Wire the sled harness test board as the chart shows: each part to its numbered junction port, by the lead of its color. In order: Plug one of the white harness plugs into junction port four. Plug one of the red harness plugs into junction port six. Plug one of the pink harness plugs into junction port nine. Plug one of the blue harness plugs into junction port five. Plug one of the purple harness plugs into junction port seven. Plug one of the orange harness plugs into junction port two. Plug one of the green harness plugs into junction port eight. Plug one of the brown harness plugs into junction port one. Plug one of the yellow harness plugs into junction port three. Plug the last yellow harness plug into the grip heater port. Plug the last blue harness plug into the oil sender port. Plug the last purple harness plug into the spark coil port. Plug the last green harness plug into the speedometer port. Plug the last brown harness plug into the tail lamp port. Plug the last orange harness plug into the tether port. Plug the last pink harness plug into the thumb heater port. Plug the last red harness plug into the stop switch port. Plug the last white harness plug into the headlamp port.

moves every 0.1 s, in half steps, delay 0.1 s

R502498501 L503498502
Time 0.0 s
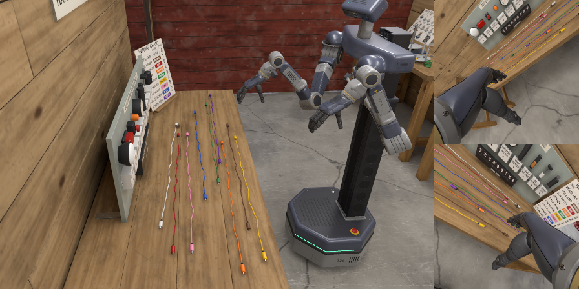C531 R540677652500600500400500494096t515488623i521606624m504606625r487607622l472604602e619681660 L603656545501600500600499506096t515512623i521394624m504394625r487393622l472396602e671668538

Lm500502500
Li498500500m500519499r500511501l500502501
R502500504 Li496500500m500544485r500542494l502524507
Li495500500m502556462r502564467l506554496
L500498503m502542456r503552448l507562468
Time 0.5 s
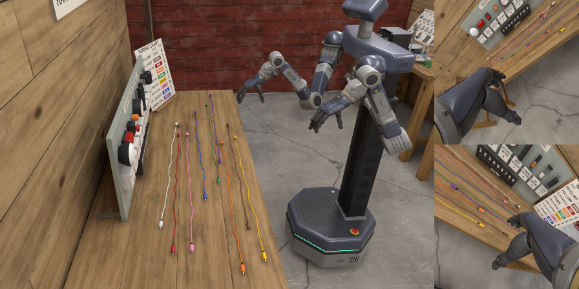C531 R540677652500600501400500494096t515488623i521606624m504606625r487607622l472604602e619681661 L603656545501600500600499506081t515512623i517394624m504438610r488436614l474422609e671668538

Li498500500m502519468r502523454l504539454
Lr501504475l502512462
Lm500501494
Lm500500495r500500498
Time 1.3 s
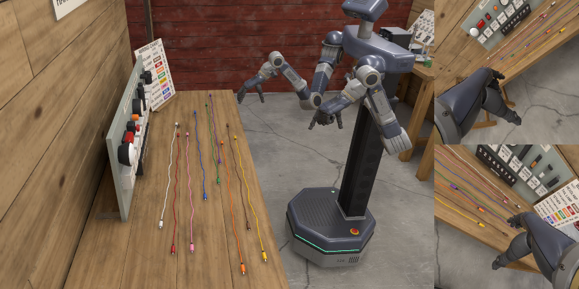C531 R540677652500600501400500494092t515488623i519606624m504585623r487591622l472598605e619681661 L603656545501600500600499506071t515512623i516395624m506456574r490460566l478461560e671667538

Rm502458456r503448447l507438468
Ri498500500m502481468r502475456l504461454
Rl502488462
Rm500499493
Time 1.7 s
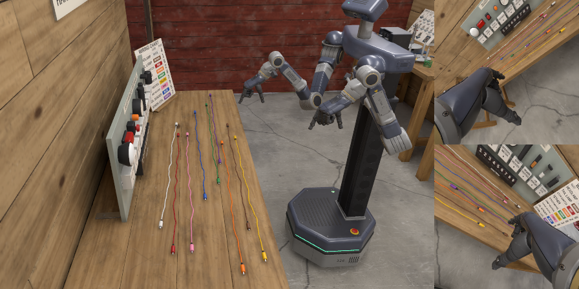C531 R540677652500600501400500494071t515488623i516605624m506544579r490539571l478538565e619681661 L603656545501600500600499506071t515512623i516395624m506457574r490460566l478461560e671667538

Rt500501500i499499500m500500495r500501495l501501494 Lt500499500i500501500
R502496501t500509501i499491501 L503496502t500491501i500509501
R502492501t500513501i500489501l500500499 L503492502t500489501i500511501e488502499
R503492502t500515501i500485501 Lt500485501i500516501e486504500
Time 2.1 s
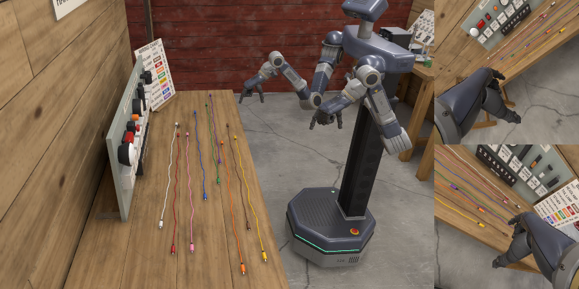C531 R540676652500600501400500494060t515496624i515597625m506544574r490540567l479539559e618680660 L603655545501600500600499506060t515505624i516403625m506457574r490460566l478461560e670667538

Rt500513500i500487500 L500496503t500487500i500514500
Rt500513500i500487500 Lt500487500i500513500
Rt500514500i500488500 Lt500487500i500513500
Rt500513500i500488500 Lt500487500i500513500
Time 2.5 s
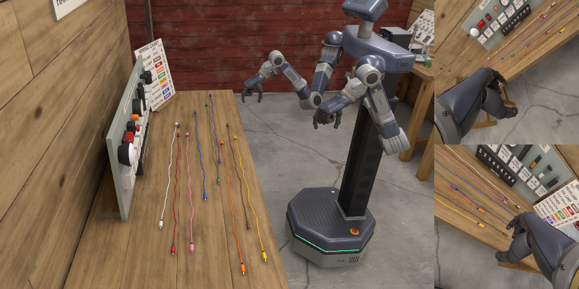C531 R541676652500600501400500494035t515512624i515581625m506544574r490540566l479539560e618680660 L603655545501600500600499506036t515489624i516420625m506457574r490460566l478461560e669668538

Rt500510500i500488500 Lt500489500i500512500
Rt500509500i500489500 Lt500491500i500510500
R502498504t500508500i500495500 L504498505t500492500i499504500
Rt500502500i500496500 Lt500498500i499503500
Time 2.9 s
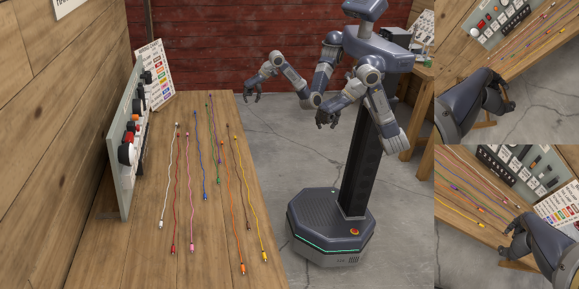C531 R541676652500600501400500494017t515524624i515568625m506543574r490540566l479539560e618680660 L603655546501600500600499506017t515477624i516432625m506457574r490460566l478461560e669668538

Rt500503500 Lt500497500
Rt500503499i500494499r500500499 Lt500497499i500505499
Rt501514497i502485496m500500497r500500497l500500498 Lt501485496i502515496m500500498r500499498l501500498
R503498502t500504499i500496499m501500500r500500499l501500500 Lt500496499i501505499m500499500r500499500l501500500
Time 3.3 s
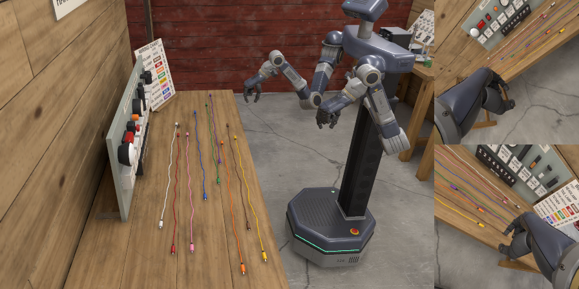C531 R541676652500600501400500494008t515529624i516562624m506543573r490540566l479539559e618680660 L603655546501600500600499506009t515471623i516438624m506457574r490460566l478461559e669668538

R503488502t499498501i499504501m500500501r500500501e500490500 L503488502t501489497i502510497m500500498r500500498l500499498e499492502
R503472502t499493502l500500501e500472500 L503472502t499507502i498491502m500500502r500500501l500500501e499474502
R502458504r500500501e498458499 L502456504i498492502m500500501e498460499
R502448504e497452498 L502448504e498450496
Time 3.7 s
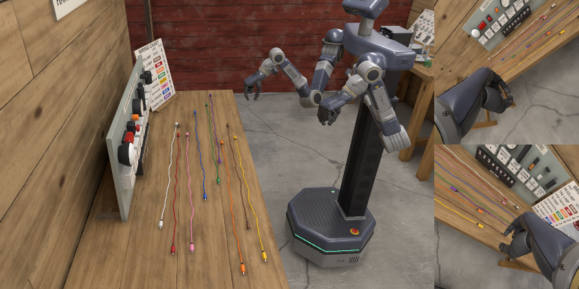C531 R541670652500600501400500494012t515528625i515565625m506544574r490540566l479539559e618675660 L603649546501600500600499506007t515470623i515437624m506456574r490460565l479461559e669662538

R500446503e495452497 L502446501t500503501e496450495
R502452501i500501500e498454499 L502452501e497456498
R502460501e500460500 L500458503i500499500e500460500
R502464501e503464502 L502464504e503464502
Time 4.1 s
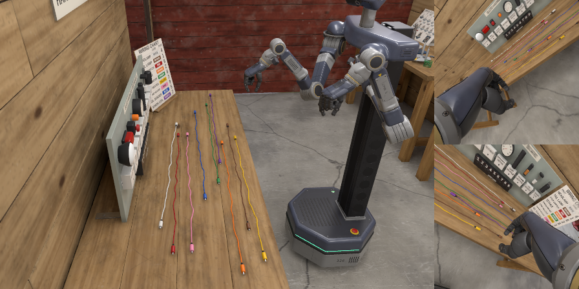C531 R541659652500600501400500494013t515527625i515566625m506544574r490540566l478539559e618665660 L603638546501600500600499506012t515473624i515434625m506456574r490460566l479461560e668652537

R503476502e505472503 L503476502e504476508
L503490502
hold
hold
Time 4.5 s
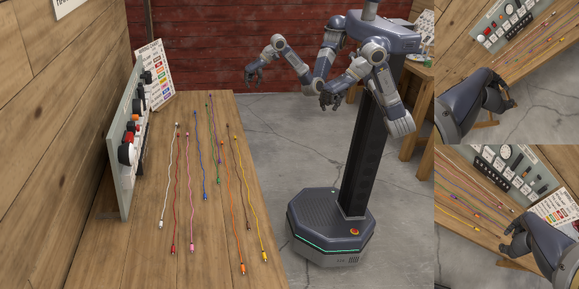C531 R541657652500600501400500494013t515527625i515566625m506544574r490540566l478539559e619661660 L603636546501600500600499506012t515473624i515434625m506456574r490460566l479461560e669649538

hold
hold
hold
L504500501
L505504496500498500500
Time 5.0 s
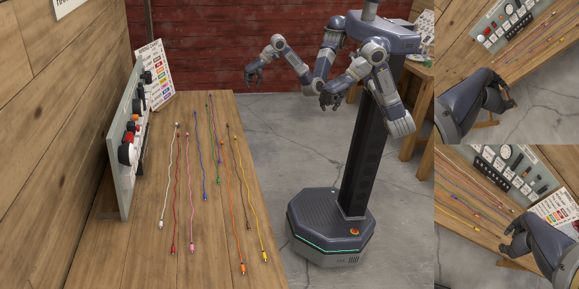C531 R541656652500600501400500494013t515527625i515566625m506544574r490540566l478539559e618661660 L603636546501600500600499506012t515473624i515434625m506456574r490460566l479461560e669649538

L506510492498496499500e514506505
L508516489498496499500e521506508
L510522485498494499500e526510511
L514528480498492499500e533514516
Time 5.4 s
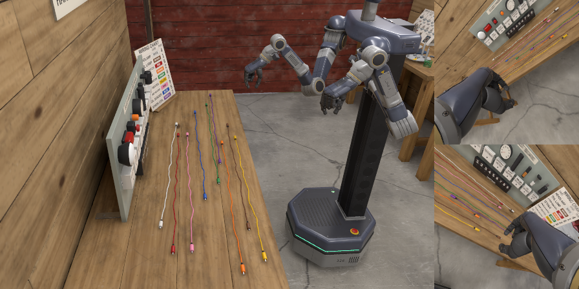C531 R541656652500600501400500494013t515527625i515566625m506544574r490540566l478539559e618661660 L604640542502600499600499510012t515473624i515434625m506456574r490460566l479461560e673650540

L516534477498492499500e539516520
L520540475497490498500e542518524
L524544473496490499500e545520529
L527548472496488499500e549522535
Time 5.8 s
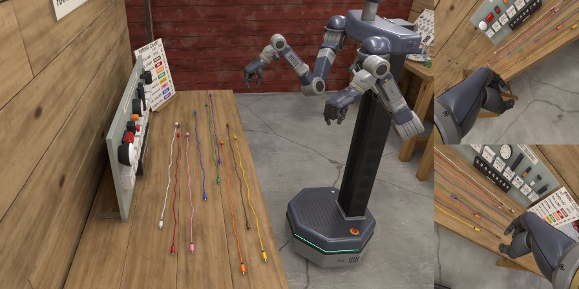C531 R541656652500600501400500494013t515527625i515566625m506544574r490540566l478539559e618661660 L608649536503600498599497517012t515473624i515434625m506456574r490460566l479461560e683654545

L531554473497488498500e550522540
L534560475494490498500e550524547
L537562475494490498500e548526553
L539564479494490498500e546526559
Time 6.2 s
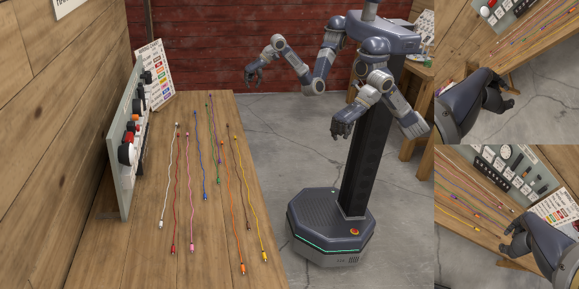C531 R541656652500600501400500494013t515527625i515566625m506544574r490540566l478539559e618661660 L615662530505600495597496525012t515473624i515434625m506456574r490460566l479461560e694660556

L539566483493490500500e543526567
L538568488492490501500e538528571
L537566492492492501500e533528575
L534564497490492503500e525528579
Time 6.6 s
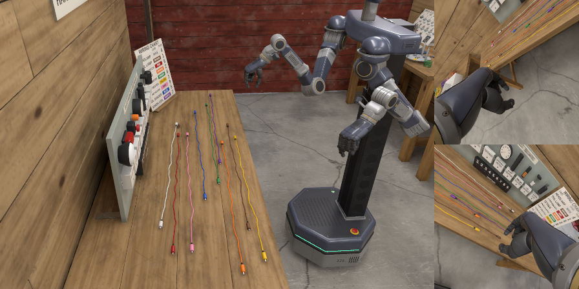C531 R541656652500600501400500494013t515527625i515566625m506544574r490540566l478539559e618661660 L623678526505599490595498532012t515473624i515434625m506456574r490460566l479461560e703666571

R500498503 L528560502489492505500e517528583
L523556506487494505500e508526582
L515548506484496506500e501526582
L507540507483496507500
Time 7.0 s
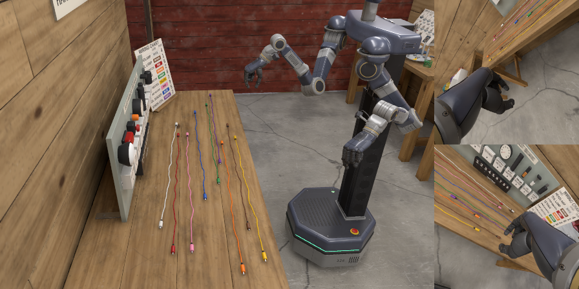C531 R541656652500600501400500494013t515527625i515566625m506544574r490540566l478539559e618661660 L628690526502598480593506536012t515473624i515434625m506456574r490460566l479461560e705672590

L498530506481496509500
L492522504479498509500e474524572
L485516507478500507500e462526568
L476514510479502505500e455526561
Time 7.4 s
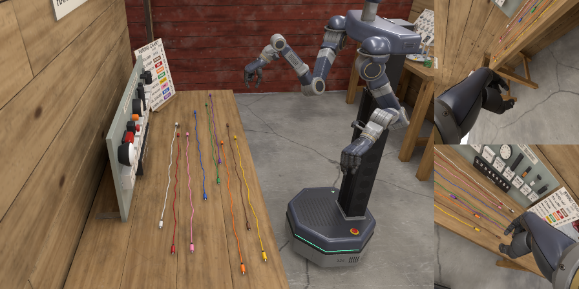C531 R541656652500600501400500494013t515527625i515566625m506544574r490540566l478539559e618661660 L626696527496594465592517536012t515473624i515434625m506456574r490460566l479461560e699678607

L468512511482506505500e449526552
L460506511482508502500e444524541
L453500508482512502500e441522532
L447498509484516501500e439522521
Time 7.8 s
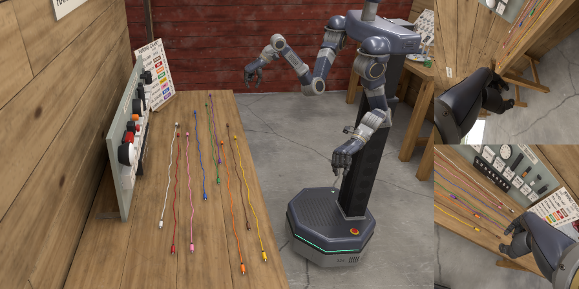C531 R541656652500600501400500494013t515527625i515566625m506544574r490540566l478539559e618661660 L616698528491588452593524527012t515473624i515434625m506456574r490460566l479461560e687683617

L441500515487518498500e440520512
L436500518490522498500e443518501
L435496520491524496500e446516494
L437490517489526495500e450514487
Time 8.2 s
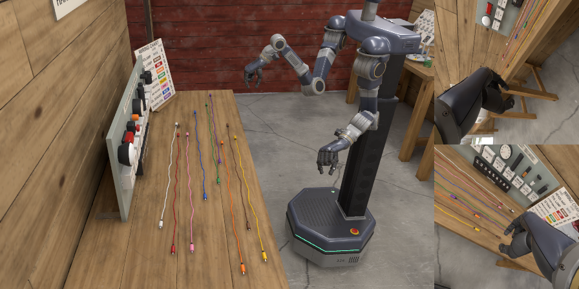C531 R541656652500600501400500494013t515527625i515566625m506544574r490540566l478539559e618661660 L602697531485583447597523510012t515473624i515434625m506456574r490460566l479461560e675687618

L442484513487526494500e454512482
L447482509486524492500e459510478
L453480504485522494500e463508476
L458478500483522493500e468506475
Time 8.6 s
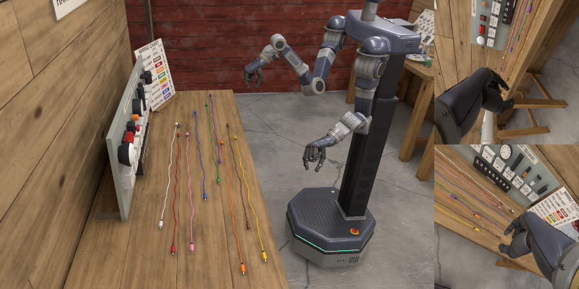C531 R541656652500600501400500494013t515527625i515566625m506544574r490540566l478539559e618661660 L589694532479578441598518489012t515473624i515434625m506456574r490460566l479461560e666689613

L464478499483520493500e472504473
L470480498483518493500
L476480495483516493500
L480480498485516494500
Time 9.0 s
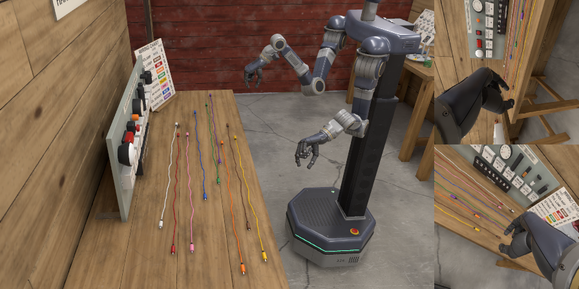C531 R541656652500600501400500494013t515527625i515566625m506544574r490540566l478539559e618661660 L582689531475571434596510473012t515473624i515434625m506456574r490460566l479461560e660690608

L485484497487512494500
L488486496489510495500
L490490498489508495500e495500479
L493492500491506496500
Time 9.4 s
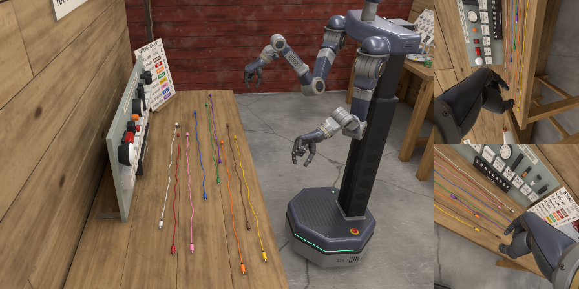C531 R541656652500600500400500494013t515527625i515566625m506544574r490540566l478539559e618661660 L578686530472566430593502465012t515473624i515434625m506456574r490460566l479461560e658690604

L500492497495504497500
L499494502498504499500
hold
hold
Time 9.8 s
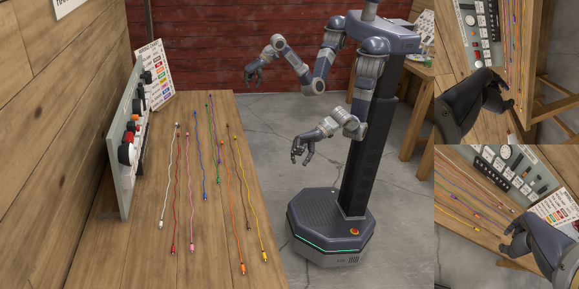C531 R541656652500600501400500494013t515527625i515566625m506544574r490540566l478539559e618661660 L577686529471565429593500463012t515473624i515434625m506456574r490460566l479461560e658690602

L502498501
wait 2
B503502500
B510504500
B518508500
B525511500
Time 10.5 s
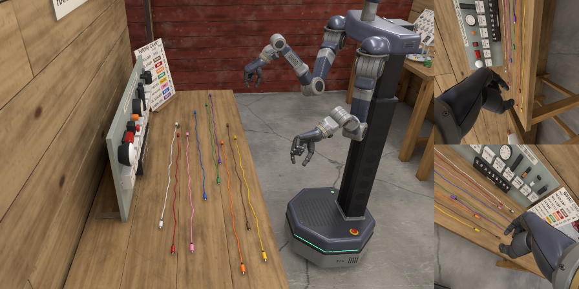C531 R539656651500600500400500494013t515527625i515566625m506544574r490540566l478539559e614661658 L575685528471565429593500463012t515473624i515434625m506456574r490460566l479461560e654690600

B532514500
B538517500
B543520500
B548522500
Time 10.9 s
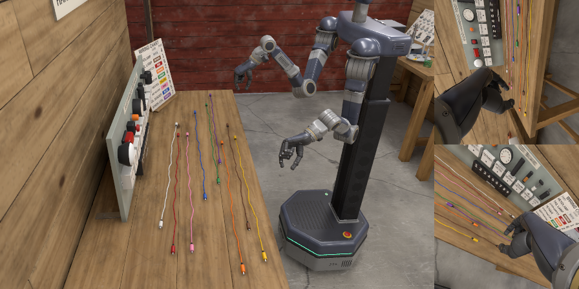C531 R523656643500600500400500494013t515527625i515566625m506544574r490540566l478539559e598661650 L560685520471565429593500463012t515473624i515434625m506456574r490460566l479461560e638690592

B552523500
B555525500
B557526500
B558526500
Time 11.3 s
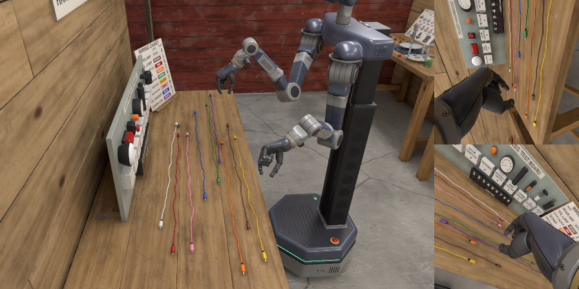C531 R500656631500600500400500494013t515527625i515566625m506544574r490540566l478539559e575661637 L537686508471565429593500463012t515473624i515434625m506456574r490460566l479461560e614690579

L503498502 B559526501
B558526501
B556525500
B553524500
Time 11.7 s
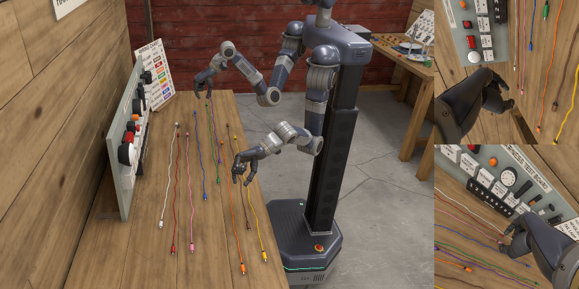C531 R475656618500600501400500494013t515527625i515566625m506544574r490540566l478539559e550661624 L512686495472565429593500463012t515473624i515434625m506456574r490460566l479461560e589690566

B550523500
B545521500
B539518500
B533515500
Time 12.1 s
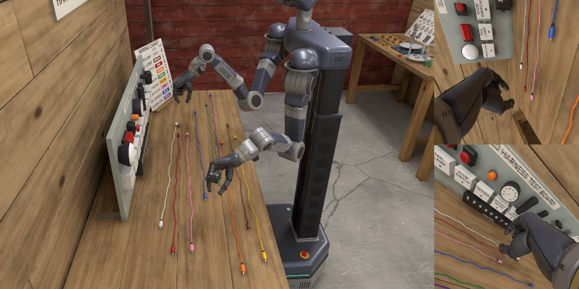C531 R454657606500600501400501494013t515527625i515566625m506544574r490540566l478539559e531661614 L491686483472565429593500463012t515473624i515434625m506456574r490460566l479461560e570690556

B527512500
B520509500
B513505500
B506502500
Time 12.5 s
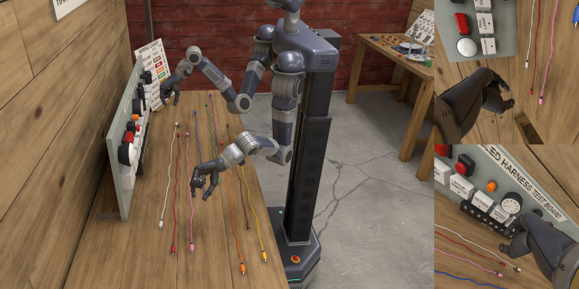C531 R444657601500600501400501494013t515527625i515566625m506544574r490540566l478539559e521661609 L481686478472565429593500463012t515473624i515434625m506456574r490460566l479461560e561690551

hold
hold
hold
hold
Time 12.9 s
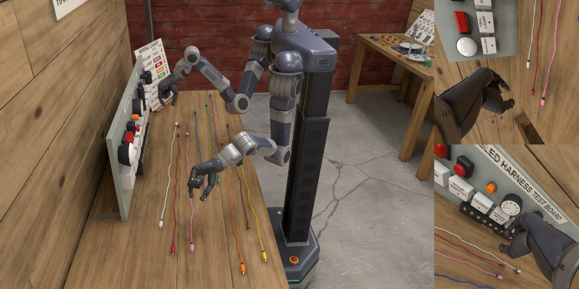C531 R444656601500600500400500494013t515527625i515566625m506544574r490540566l478539559e521661609 L481685478471565429593500463012t515473624i515434625m506456574r490460566l479461560e560690551

hold
hold
hold
hold
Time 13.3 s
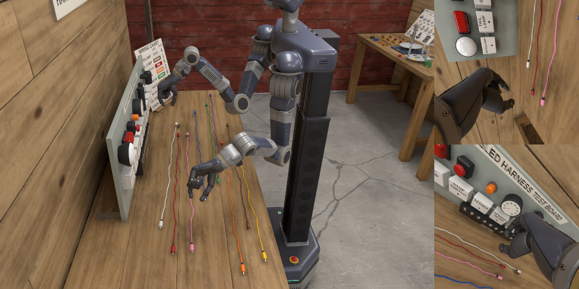C531 R443656601500600501400500494013t515527625i515566625m506544574r490540566l478539559e521661609 L480686478472565429593500463012t515473624i515434625m506456574r490460566l479461560e560690551

hold
hold
R498500506502500501500
R493500517505502503500
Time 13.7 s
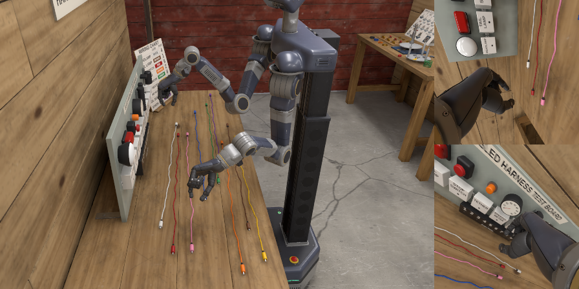C531 R443656601500600501400500494013t515527625i515566625m506544574r490540566l478539559e521661609 L480686478472565429593500463012t515473624i515434625m506456574r490460566l479461560e560690551

R485502531508504506500e486510520
R478504545513508509500e480518535
R472508561519510511500e478524545
R467512575524510512500e478528553
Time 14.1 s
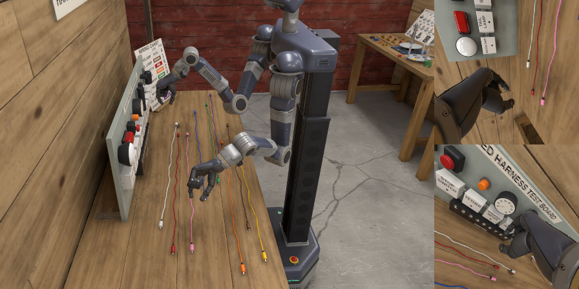C531 R439657609495599509400495498013t515527625i515566625m506544574r490540566l478539559e517665616 L480685478472565429593500463012t515473624i515434625m506456574r490460566l479461560e560690551

R466518586528510512500e478532563
R469522593532508510500e483534573
R474528596535508510500e491534579
R479536600536508508500e500536583
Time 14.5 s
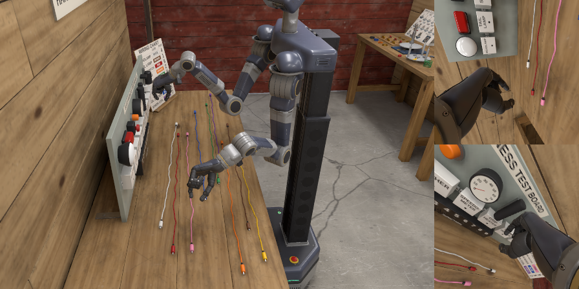C531 R431661629489594532401487503013t515527625i515566625m506544574r490540566l478539559e514672631 L480685478471565429593500463012t515473624i515434625m506456574r490460566l479461560e560690551

R487546601537506504500e509536585
R495552597534504500500e517534583
R505558589533504499500e528532578
R514564581531502495500e535530571
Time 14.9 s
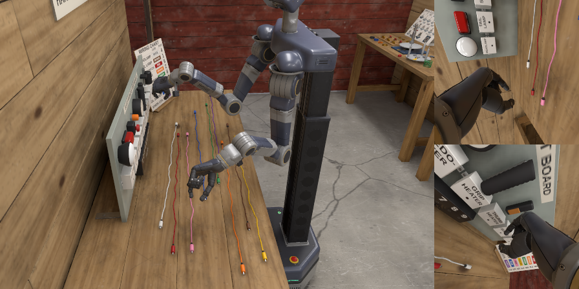C531 R428672651489582557401485503013t515527625i515566625m506544574r490540566l478539559e518680650 L480686478472565429593500463012t515473624i515434625m506456574r490460566l479461560e560690551

R520568573526498491500e539526562
R525570562521498491500e544522553
R529566550517498490500e544518541
R531562539512498489500e541514532
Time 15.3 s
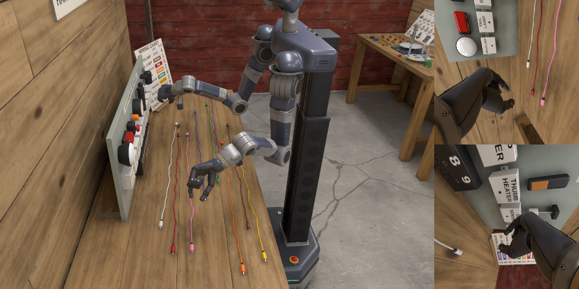C531 R433687667494570571400491500013t515527625i515566625m506544574r490540566l478539559e527685661 L480685478472565429593500463012t515473624i515434625m506456574r490460566l479461560e560690551

R531554529510496490500e537512524
R527546521509496491500e532508517
R521534515505498493500e524506512
R516524509503500495500e515504506
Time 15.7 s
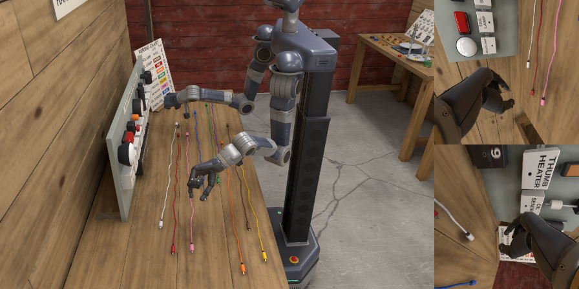C531 R439698673497565576400498497013t515527625i515566625m506544574r490540566l478539559e535687666 L480685478472565429593500463012t515473624i515434625m506456574r490460566l479461560e560690551

R509514504e508502503
hold
hold
hold
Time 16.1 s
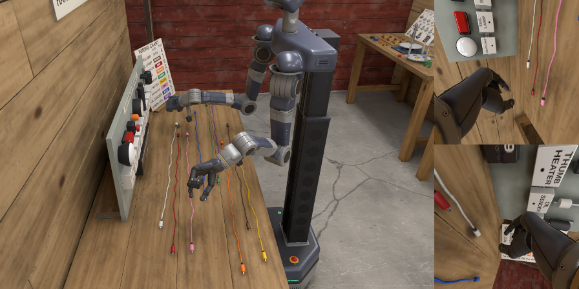C531 R441700673498564577400500497013t515527625i515566625m506544574r490540566l478539559e536687666 L480685478472565429593500463012t515473624i515434625m506456574r490460566l479461560e560690551

hold
R503498500
hold
R501498498
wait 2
R502502501
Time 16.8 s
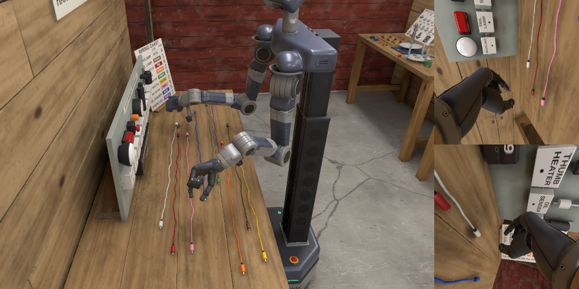C531 R440700673498564577400500497013t515527625i515566625m506544574r490540566l478539559e536687666 L480686478472565429593500463012t515473624i515434625m506456574r490460566l479461560e560690551

R503520502500498500500
R503540502498498499500
R502544501
R502538501
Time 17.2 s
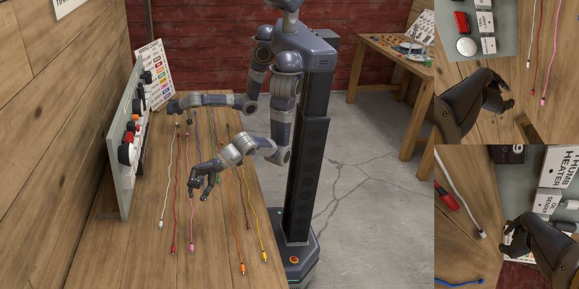C531 R441707673498565576400501496013t515527625i515566625m506544574r490540566l478539559e538688665 L480685478472565429593500463012t515473624i515434625m506456574r490460566l479461560e560690551

R502526501
R502514501
R502508501
hold
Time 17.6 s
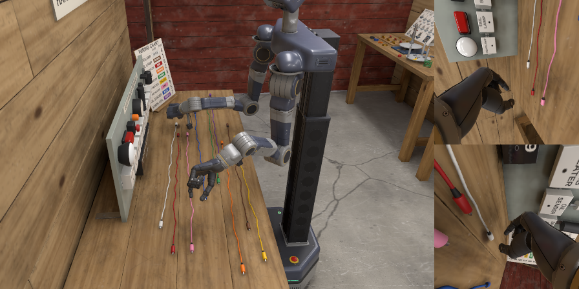C531 R440712673498565576400500496013t515527625i515566625m506544574r490540566l478539559e539688665 L480685478472565429593500463012t515473624i515434625m506456574r490460566l479461560e560690551

hold
R502500501
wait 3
R504512498
R503524495500498500500
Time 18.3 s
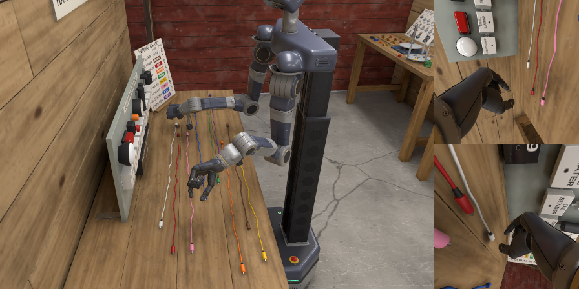C531 R441713673498565576400500496013t515527625i515566625m506544574r490540566l478539559e539688665 L480685478472565429593500463012t515473624i515434625m506456574r490460566l479461560e560690551

R503528495
R502524497
R501518498
R501514498
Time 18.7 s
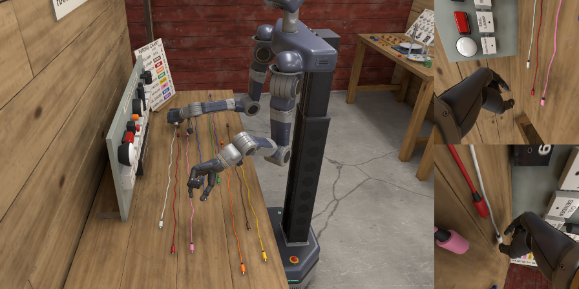C531 R441719672497564576400501496013t515527625i515566625m506544574r490540566l478539559e540688665 L480685478472565429593500463012t515473624i515434625m506456574r490460566l479461560e560690551

R502508501
hold
hold
hold
R502504501
